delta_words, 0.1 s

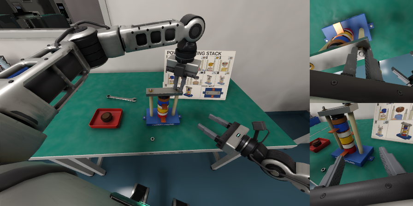R 214 360 241, -60 17 78, 79 0 61, 68. L 102 272 358, 0 100 0, 88 0 -48, 16. Base. Head 17 46. Camera 490, 0 72 70, 100 0 0

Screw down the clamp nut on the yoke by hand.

R right 0 L left 1 away 1 cw 28 close 16 E499499
